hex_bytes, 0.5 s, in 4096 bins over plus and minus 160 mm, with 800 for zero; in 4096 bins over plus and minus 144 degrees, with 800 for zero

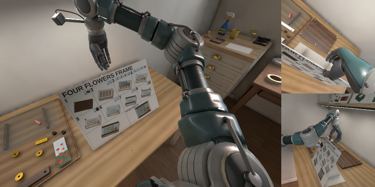R -163 273 423, 30 86 -40, -52 50 69, 32, tips 15 24 124, 21 70 125, 4 72 125, -12 73 122, -28 75 109. Base. Head -38 46. Camera 562, 0 72 69, 100 0 0

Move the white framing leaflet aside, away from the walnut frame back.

7CD7C3A48800800800BDB8007EB8128008098098007CF80E8007C38007FF7C2800800800800800800
